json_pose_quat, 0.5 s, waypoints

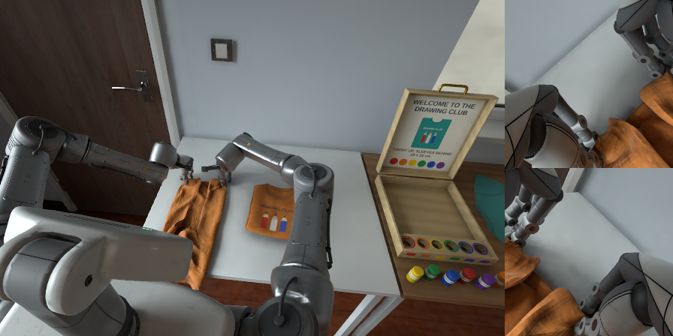R 735 21 18, -7 0 -100, 95 31 -7, 0, tips 17 41 135, 26 56 136, 10 56 137, -11 51 132. L 719 165 18, -7 -1 -100, -99 11 7, 0, tips 17 -39 135, 27 -54 136, 6 -57 136, -12 -51 131. Base. Camera -32 -180 863, 71 8 -70, 14 -99 4
{"right": {"position": [0.735, 0.021, 0.018], "rotation": [0.026, -0.586, -0.809, 0.022], "gripper": 0.000, "thumb": [0.017, 0.041, 0.135], "index": [0.026, 0.056, 0.136], "middle": [0.010, 0.056, 0.137], "ring": [-0.011, 0.051, 0.132]}, "left": {"position": [0.719, 0.165, 0.018], "rotation": [0.029, 0.668, -0.743, -0.022], "gripper": 0.000, "thumb": [0.017, -0.039, 0.135], "index": [0.027, -0.054, 0.136], "middle": [0.006, -0.057, 0.136], "ring": [-0.012, -0.051, 0.131]}, "base": [0.000, 0.000, 0.000]}

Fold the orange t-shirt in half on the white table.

{"right": {"position": [0.725, 0.020, 0.050], "rotation": [0.012, -0.590, -0.807, 0.009], "thumb": [0.022, 0.077, 0.119], "index": [0.020, 0.036, 0.127], "middle": [0.006, 0.042, 0.130], "ring": [-0.011, 0.052, 0.131]}, "left": {"position": [0.709, 0.166, 0.052], "rotation": [0.014, 0.665, -0.746, -0.008], "thumb": [0.021, -0.074, 0.120], "index": [0.020, -0.035, 0.127], "middle": [0.006, -0.046, 0.131], "ring": [-0.012, -0.052, 0.131]}}
